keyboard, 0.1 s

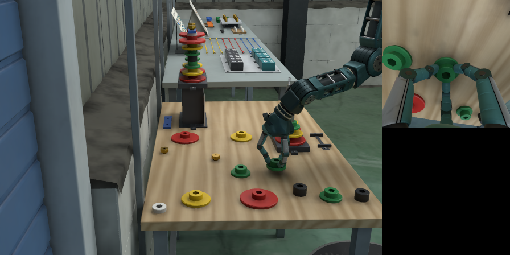R 271 606 1332, 1 100 -1, 97 -1 -23, 34, tips 0 -25 152, 22 13 152, -22 13 152. Base. Camera 650, 0 35 94, 100 1 0

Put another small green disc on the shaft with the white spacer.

> a2 r22 w13 e2 x15 middle 1 -1 0
